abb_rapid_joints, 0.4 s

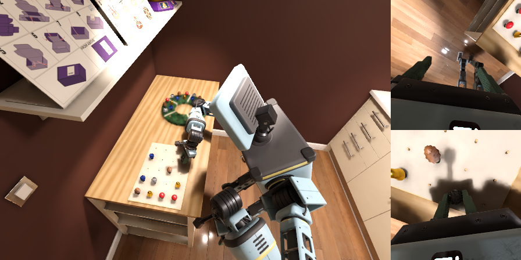R joints 88 49 -71 134 -125 92 -115, 431 -180 872, 34 6 -94, 21 -98 1, 30. L joints 143 63 -83 125 117 -106 67, 364 278 1104, 1 0 -100, 0 -100 0, 110. Torso joints 399. Base. Camera 499 458 1837, -14 -66 -73, -98 18 3
T_ROB_R: MoveAbsJ [88.2,49.4,-70.9,133.8,-125.2,92.5,-114.7], vmax, fine, tool0;
T_ROB_R: g_MoveTo 30.4;
T_ROB_L: MoveAbsJ [143.2,63.0,-83.4,125.0,117.1,-106.5,66.8], vmax, fine, tool0;
T_ROB_L: g_MoveTo 110.0;
Set_torso [398.9];
Set_base [0.0,0.0,0.0];

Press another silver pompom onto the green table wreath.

T_ROB_R: MoveAbsJ [94.8,53.3,-63.4,136.8,-112.8,98.6,-112.3], vmax, fine, tool0;
T_ROB_R: g_MoveTo 0.3;
T_ROB_L: MoveAbsJ [143.2,62.9,-83.4,125.1,117.2,-106.5,66.9], vmax, fine, tool0;
Set_base [0.0,0.1,0.0];
